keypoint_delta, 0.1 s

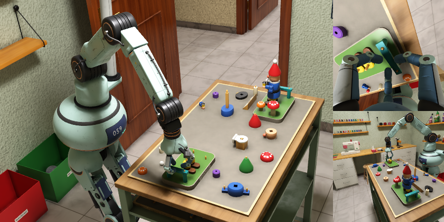R -55 1048 1327, 3 100 2, -100 3 0, 28, tips 0 -22 132, 20 11 133, -19 10 132. Base. Camera 1126, -5 52 86, 100 9 0

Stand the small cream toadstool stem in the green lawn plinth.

R494472504518500500483500500t500490501i508505500m492506501 B500500500
